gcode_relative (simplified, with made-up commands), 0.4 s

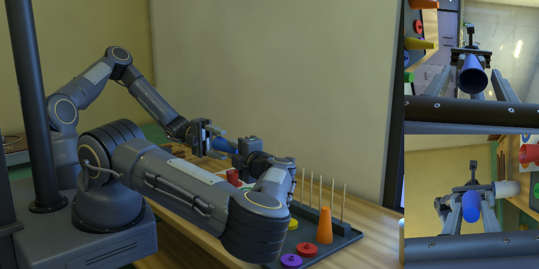R 441 -118 1023, 20 98 1, 0 1 -100, 29. L 443 -67 1023, 1 -100 0, 0 0 100, 63. Base. Camera -244 -947 1380, 55 78 -28, 81 -58 -4

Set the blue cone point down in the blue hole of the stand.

T1 G91 G1 X0.0 Y0.0 Z0.0 A0.0 B0.0 C0.0 S25.1
T2 G91 G1 X-0.3 Y-0.4 Z0.6 A0.0 B0.0 C0.0 S38.2
